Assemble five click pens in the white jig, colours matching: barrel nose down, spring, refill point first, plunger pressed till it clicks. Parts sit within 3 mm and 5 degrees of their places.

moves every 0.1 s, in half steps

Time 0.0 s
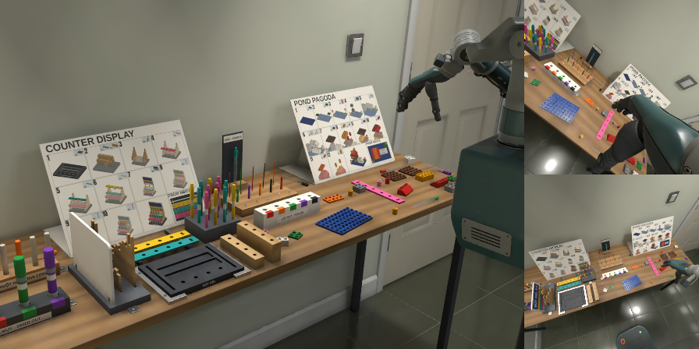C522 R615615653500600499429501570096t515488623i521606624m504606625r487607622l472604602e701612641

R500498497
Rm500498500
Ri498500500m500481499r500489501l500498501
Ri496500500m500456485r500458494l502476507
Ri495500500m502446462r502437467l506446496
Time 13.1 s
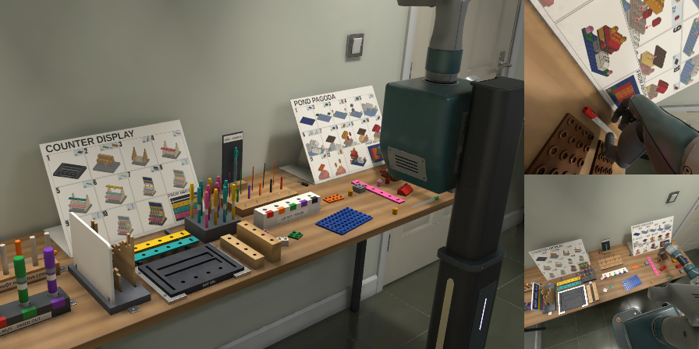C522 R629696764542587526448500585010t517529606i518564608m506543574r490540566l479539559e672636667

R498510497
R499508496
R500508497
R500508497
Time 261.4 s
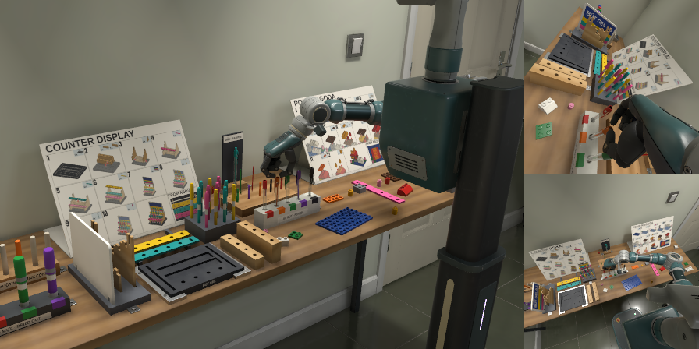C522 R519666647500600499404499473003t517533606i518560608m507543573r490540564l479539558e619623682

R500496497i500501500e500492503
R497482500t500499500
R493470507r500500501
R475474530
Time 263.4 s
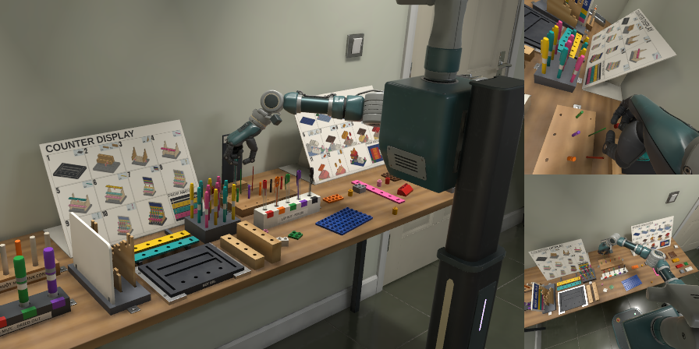C522 R491670681503600501404503473004t517533606i518561608m507543574r490540566l479539559e593619674

R500514490502502499500
R501514494
R501514494
R500508497
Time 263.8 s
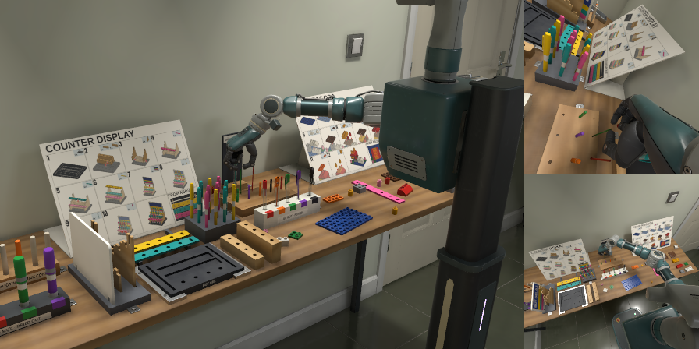C522 R491673680503600501403504474004t517533606i518561608m507543574r490540566l479539559e593619674

hold
hold
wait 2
Rt500502500i500497500
Rt500505500i500495500
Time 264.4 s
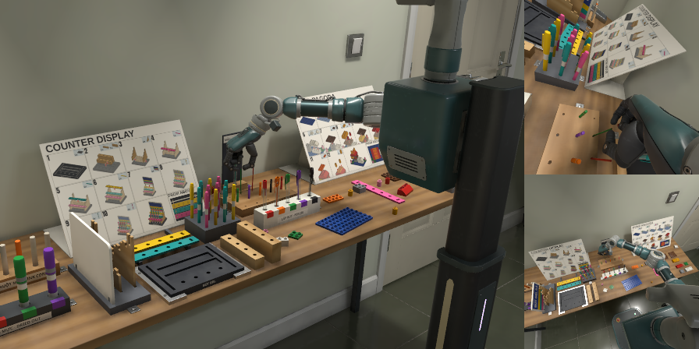C522 R491674680503600501403503474003t517534606i518559608m507543574r490540566l479539559e593619674

Ri500495500
Ri500495500
Ri501495500
Rt500501500
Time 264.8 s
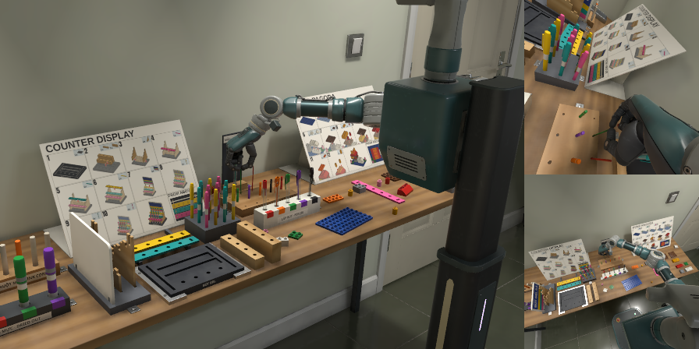C522 R491674680503600501403503474000t517538606i519553608m507543574r490540566l479539559e593619674

Rt500502500
Rt500504500
Rt500501500
Ri500497498m500500499r500500499l500500499
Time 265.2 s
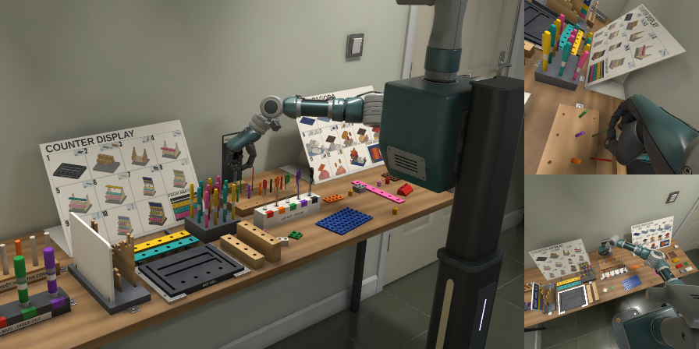C522 R491673680503600501403503474000t517539607i519553609m507543574r490540566l479539559e593619674

Rm500500498r500500498l500500498
Rt501501499r500500497
Rm500500498
R500498497
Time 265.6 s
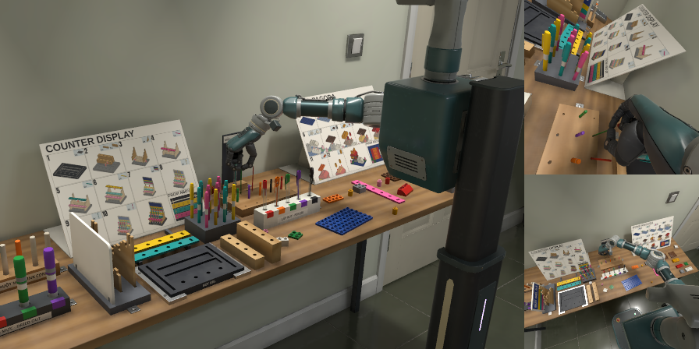C522 R491674680503600501403503474000t517538607i519552608m507543571r490540563l478539558e593619674

R499490496
R499478496
R500472497
R500472497
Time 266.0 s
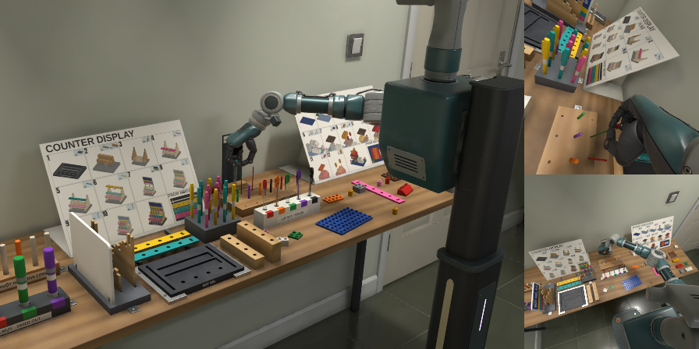C522 R491669680503600501403503474000t518538607i519552608m507543571r490540563l478539557e593618674

R499468496
R501458494
R514442488
R528428478
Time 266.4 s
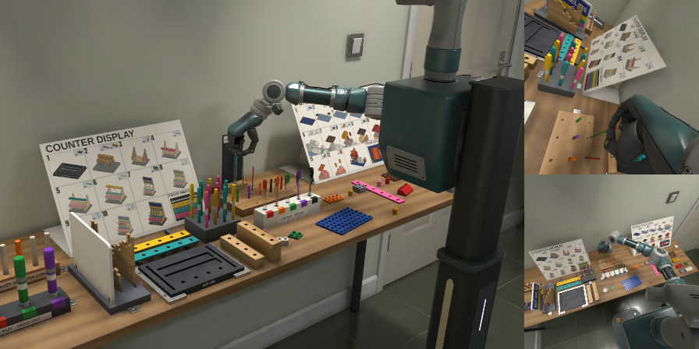C522 R493659679503600501403503474000t518538607i519552608m507543571r490540563l478539557e595614677

R543424467500498503500
R553428458e552476529
R560436453498500501500e557472528
R564442448498500501500e556480524
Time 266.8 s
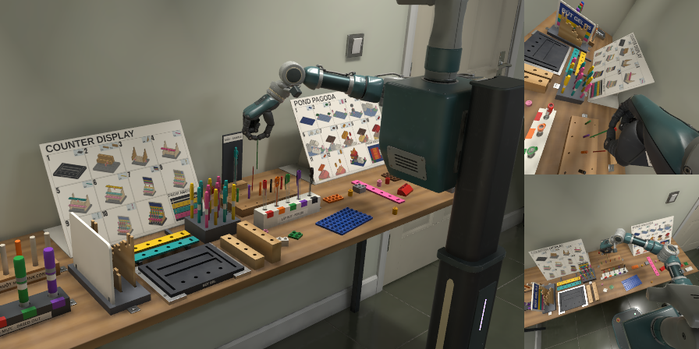C522 R505644670501600501403502474000t518538607i519552608m507543571r490540563l478539557e606609683

R567450446e555486520
R568454444498500501500
R568462444
R566470448498498501500
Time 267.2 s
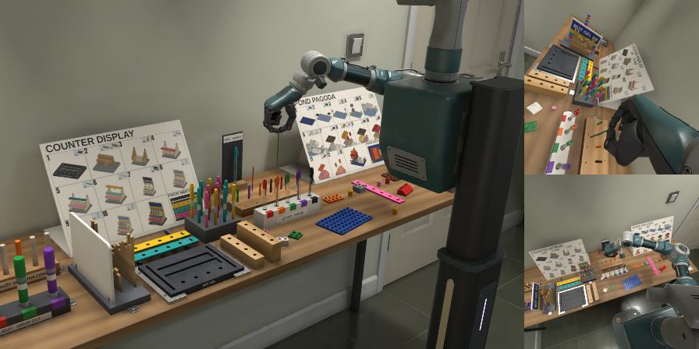C522 R520635659500600501403500474000t518538607i519552608m507543571r490540563l478539557e618606687

R550480460
R534492471
R516498484
hold
